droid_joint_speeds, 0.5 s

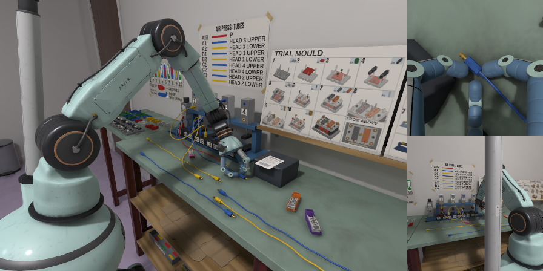R joints -3 35 101 -49 50 -46, 473 -117 12, -2 -58 -82, 4 82 -58, 20, tips 0 -18 132, 16 9 133, -15 9 132. Torso joints 202. Base. Camera -111 -610 438, 60 73 -34, 77 -64 -2

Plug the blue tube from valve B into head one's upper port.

[0.00, 0.02, 0.00, -0.01, -0.01, 0.02, 0.93, 0.000, 0.009, 0.000, -0.010, -0.006, -0.001, 0.009, -0.006, -0.001, 0.000, 0.000, 0.000, 0.000]
